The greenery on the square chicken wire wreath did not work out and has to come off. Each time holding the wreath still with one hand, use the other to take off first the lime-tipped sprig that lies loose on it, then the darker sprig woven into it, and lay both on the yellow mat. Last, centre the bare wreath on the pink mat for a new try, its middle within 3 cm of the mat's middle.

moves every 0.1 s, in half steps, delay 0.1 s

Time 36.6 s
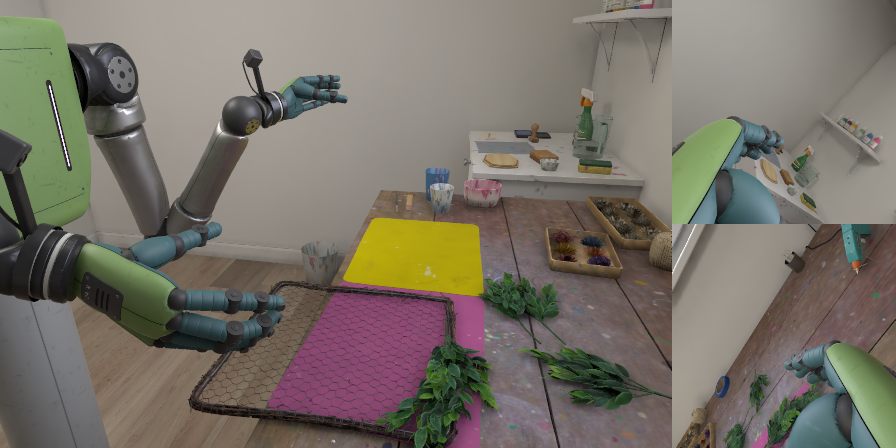C522 R473548348572514568560537429096t515488623i521606624m504606625r487607622l472604602e361591320 L499523498599503512511521403096t515512623i521394624m504394625r487393622l472396602e404598476

hold
Lm500502500
Li498500500m500519499r500511501l500502501
Li496500500m500544485r500542494l502524507
Li495500500m502556462r502564467l506554496
Lm502543456r503553448l507562468
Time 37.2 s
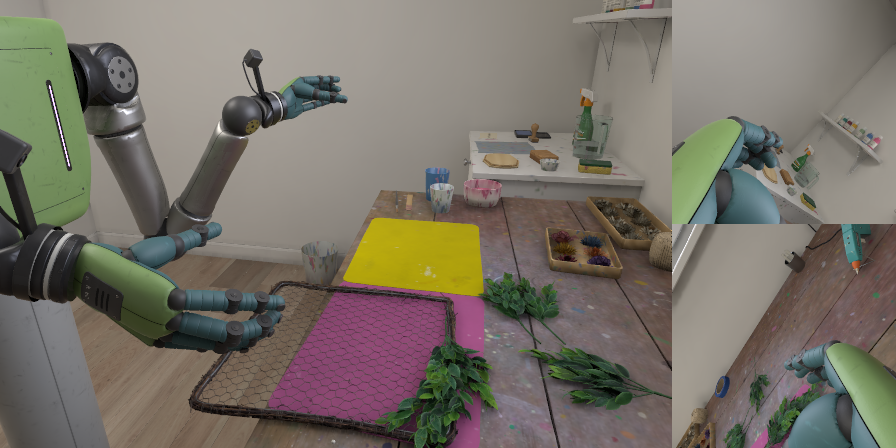C522 R473548348572514568560537429096t515488623i521606624m504606625r487607622l472604602e361591320 L499523498599503512511521403093t515512623i519394624m504414623r487408622l472401605e404598476

Li498500500m502519467r502525453l504539454
Ll501513464
Lm500501493r500500492l501500485
Li499501500m500500496r500500497l501500494
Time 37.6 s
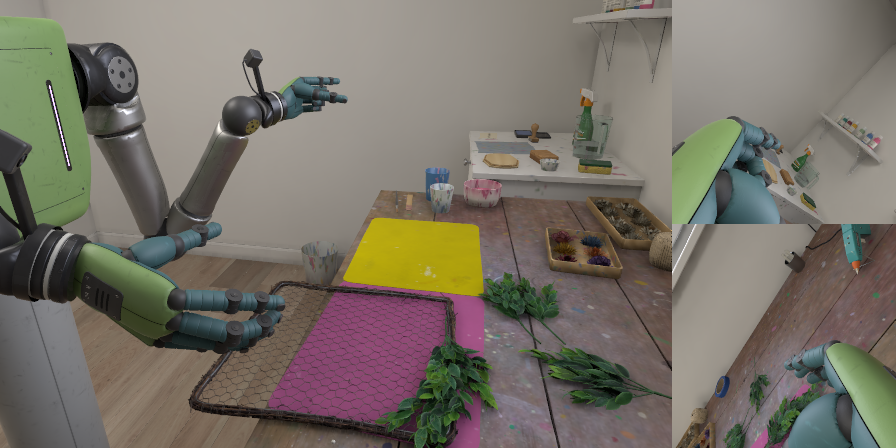C522 R473548348572514568560537429096t515488623i521606624m504606625r487607622l472604602e361591320 L499523498599503512511521403072t515512623i516395624m506456578r490460569l478461564e404598476

R500502503497498500500 L502504497502502501500t500494501i499506501l501500496
R503508505491494498500 L503508492503504502500t500489501i500511501e491498524
R507516513482486496500 L508516483507510508500t500488501i500514499e483496535
R511524521472478496500 L513526474510516510500t500489499i500513493e474496533
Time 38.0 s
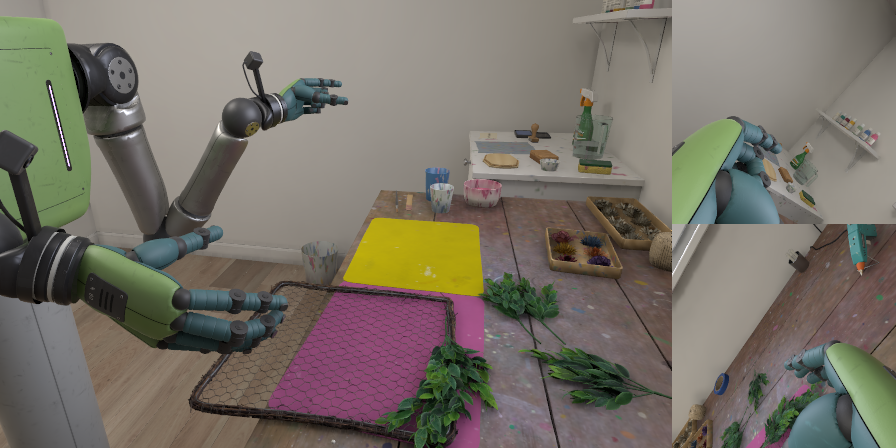C522 R474550349570516570563533429096t515488623i521606624m504606625r487607622l472604602e361590319 L499525496599504510509523403060t515504624i515404625m506456575r490460566l479461560e403597478

R513532528462472496500 L518538461513522515500t500490494i500513486e466496537
R515538532457468494500 L523548452518526519500t500488486i501512484e465492544
R516540535455466493500 L527552450520528520500t500489484i501511489e471488551
R517540536454466494500 L528552448521530522500t501490487i502510495
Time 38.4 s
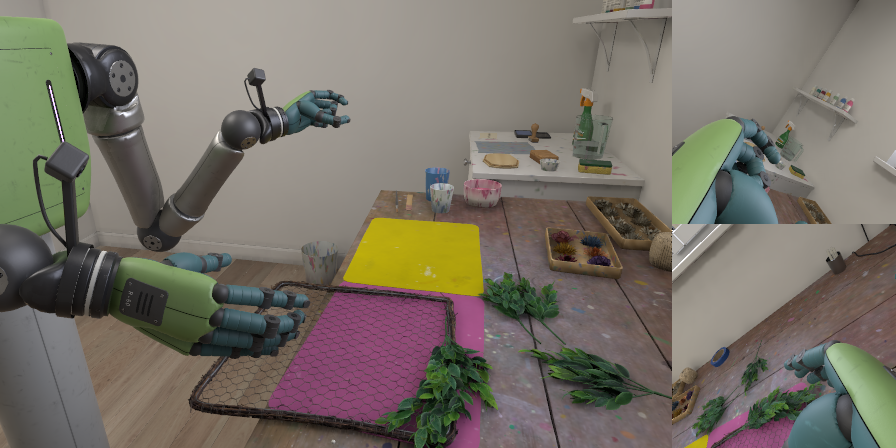C522 R476558356555535576578510439096t515488623i521606624m504606625r487607622l472604602e362585310 L504534487599516494489534407036t516489616i516422610m506456575r490460566l479461560e397596486

R517540536454466494500 L526552447521530522500t501489494i501510500
R517538536454466494500 L528554445520532523500t501489498i500505500
R516538538454466494500 L528552445518532522500t501489499i500505500e509474560
R516540541454466494500 L528554445520532520500t500500499i501503499m500500499r500500499e519470560
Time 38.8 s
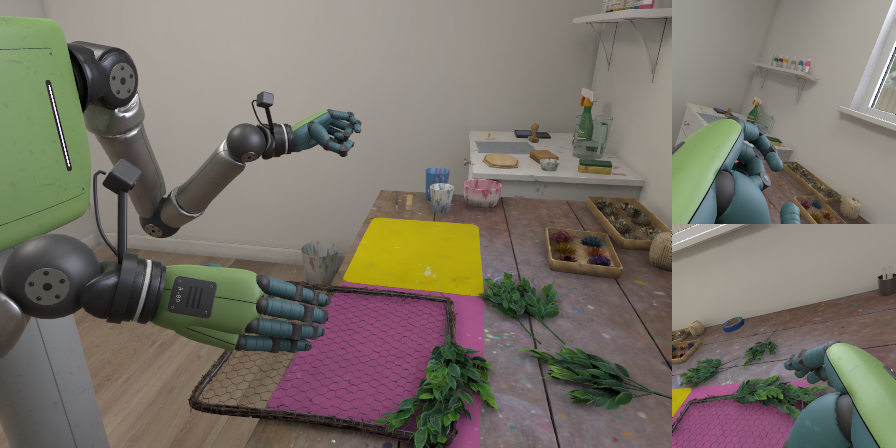C522 R479567364538560571591488461096t515488623i521606624m504606625r487607622l472604602e369578301 L509547474591534476462544419018t517477607i517431608m506456575r490460566l479461560e395593497

R516540541457466494500 L528552445521530522500t500496498i501509496m500500497r500500497l500500498e528470555
R516538541457466494500 L528552445521530522500t500503500i500502500m500501500r500499500l500500499e537468550
R516540541454466494500 L530552445520530523500t501498501m500500501r500500501l501500500e547466547
R515540542454466494500 L530552445518530522500t501498501i500498502l500500501e554464542
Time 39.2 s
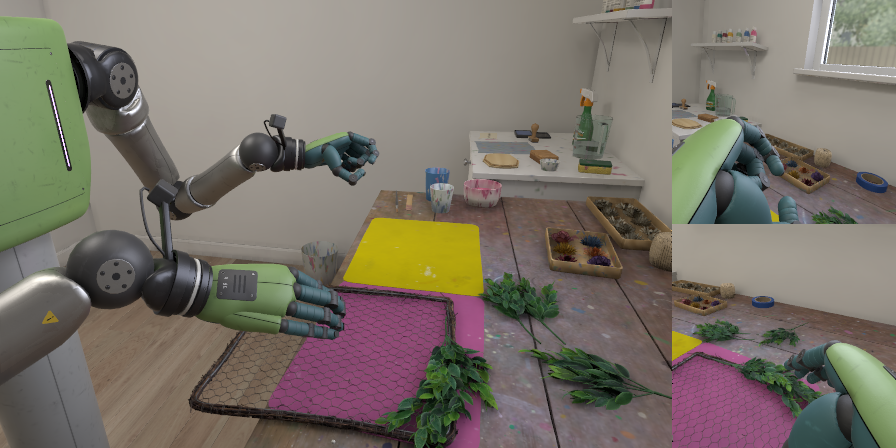C522 R483577373524580554597476492096t515488623i521606624m504606625r487607622l472604602e380572299 L515559461577553464438547437013t517474606i518437606m506457573r490460565l479461559e400586509

R515540542454466494500 L530552442520532520500t500493498i501507497m500500499r500500499l500500499
R515542542454466494500 L529552444521532522500t500498500i500499500m501500500r500499500l500500501
R514542544455466493500 L530552442520530523500m500500501r500499500
R512542543455466493500 L532552443518530522500i499496502m500500501r500500501l500500501
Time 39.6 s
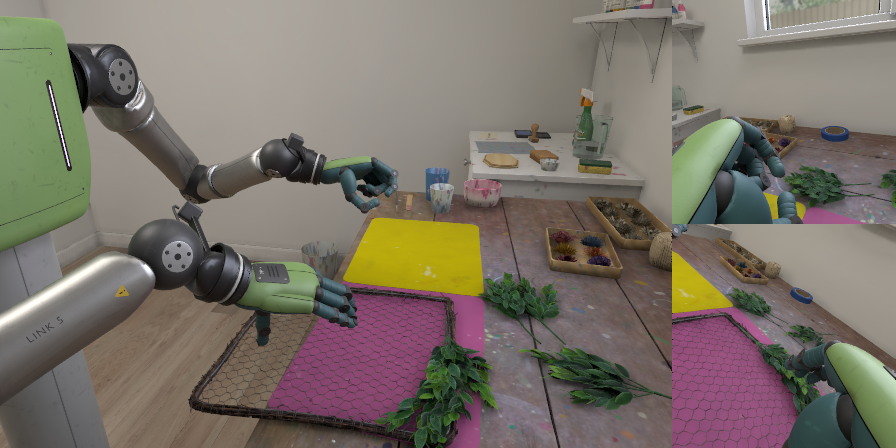C522 R486587381517594528593475527096t515488623i521606624m504606625r487607622l472604602e393568301 L521572449557570458419543461008t517470606i518438606m507457574r490460566l479461559e413579516

R512542543454466494500 L531552441520530520500
R514542544454466494500 L531552441521530522500
R512544543457466494500 L531552441520532523500
R510546539457466494500 L531552441520532523500
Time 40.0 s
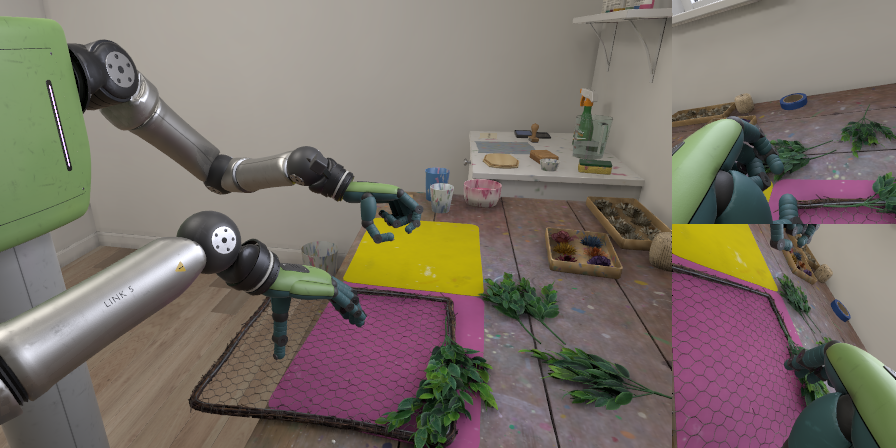C522 R489597390519598498581486557096t515488623i521606624m504606625r487607622l472604602e406564308 L526584436535585460406533487011t517471607i517435608m506457574r490460566l478461560e428573515

R508556529465476496500 L531554441520530520500
R504568518484488498500 L531554441520530520500
R499566507 L534558448518526519500
R499552502e491514508 L538562458513522515500
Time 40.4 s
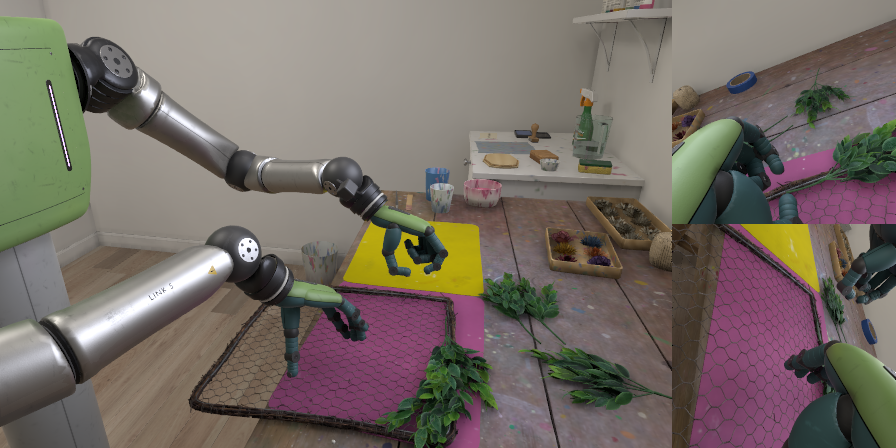C522 R490610394522596481571497570096t515488623i521606624m504606625r487607622l472604602e413564316 L532597423512594468402517513011t518471607i517435608m506457574r490460566l478461560e443568507

R499536502 L535560472508514509500
R500526500 L530552485
R500518500 L523540493
L516526500
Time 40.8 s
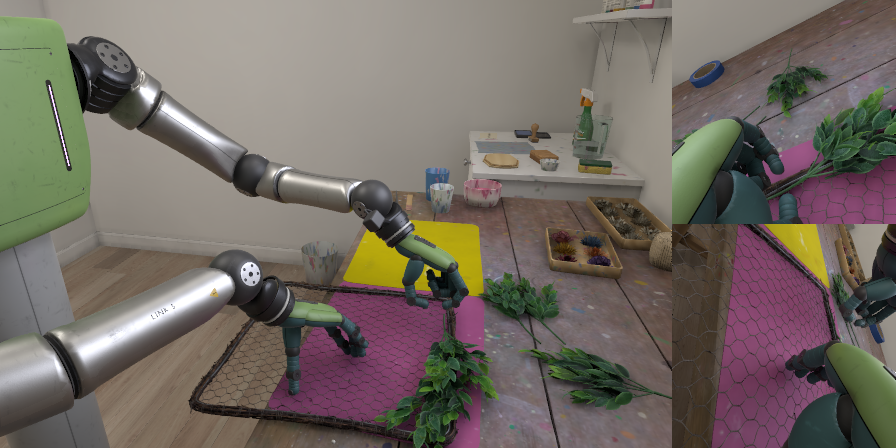C522 R490616395523596482571496570096t515487623i520606624m504606625r487607622l472604602e411566318 L539610418504596473403510522011t518471607i517435608m506457574r490460566l478461560e450568496

R500512497499500502500 L508514499
R498512496t501502501i502499500
hold
Rt502503501i503498501 L502500501
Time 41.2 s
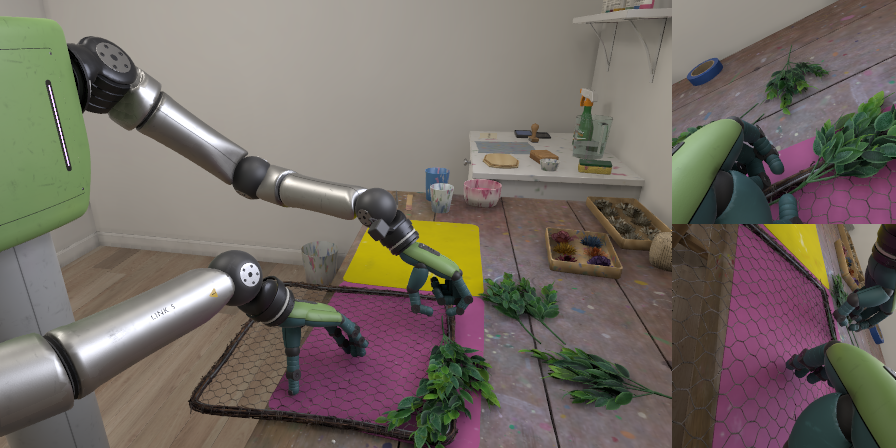C522 R491616395524595482571495571096t514486622i520607623m504606625r487607622l472604602e411567318 L541612418504596473403511522011t518471607i517435608m506457574r490460566l478461560e451569494

hold
Rt503504502
Rt503505502i502495502
hold
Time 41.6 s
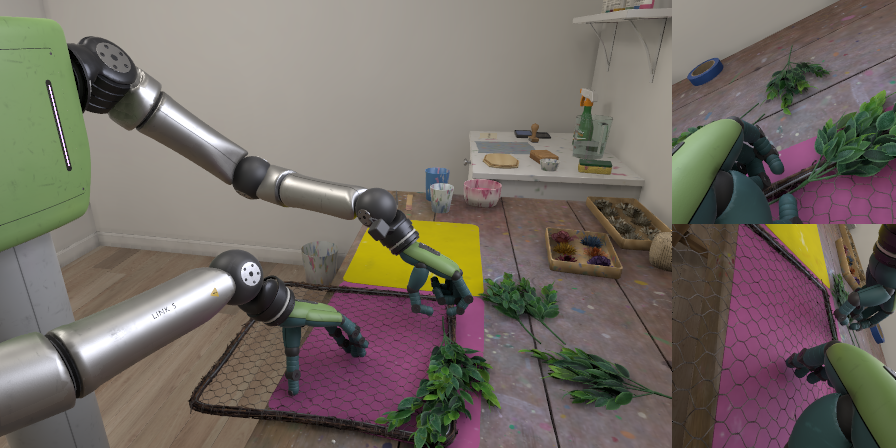C522 R491616395523595482571496570096t514486622i521609623m504606625r487607622l472604602e412567318 L541612418504596473403511522011t518471607i517435608m506457574r490460566l478461560e451569494

Rt503506502i501494502
Ri501493502
hold
Rt503507502i501493502 L501502498
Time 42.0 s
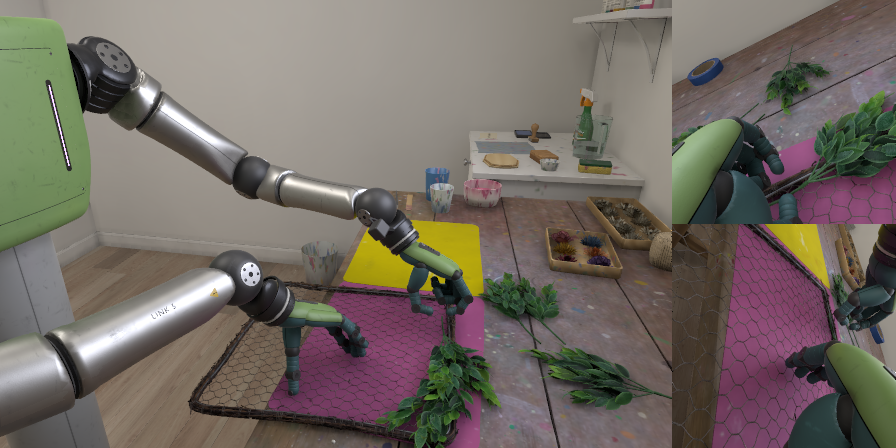C522 R491616395524595482571496570096t514486622i521608623m504606625r487607622l472604602e411567318 L541612418504596473403511522011t518471607i517435608m506457574r490460566l478461560e451569494

Ri501492503 L501510493
Rt503508503 L500520487
Ri501491503 L498528486
Rt504509503 L500530487
